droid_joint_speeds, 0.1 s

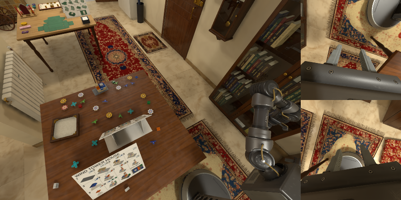R joints 107 2 -108 120 -67 -14 0, 449 -1 200, 31 15 -94, 44 -90 0, 48. L joints 125 42 -126 125 -67 15 -102, 442 298 253, 0 0 -100, -100 -1 0, 48. Torso joints 726. Base. Camera -488 528 1156, 36 42 -83, 81 -59 5

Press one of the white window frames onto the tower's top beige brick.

[-0.01, -0.01, 0.00, -0.05, 0.01, 0.02, -0.04, 0.56, -0.02, -0.01, -0.01, -0.05, 0.00, 0.01, -0.04, 0.56, 0.000, -0.125, 0.002, -0.31]
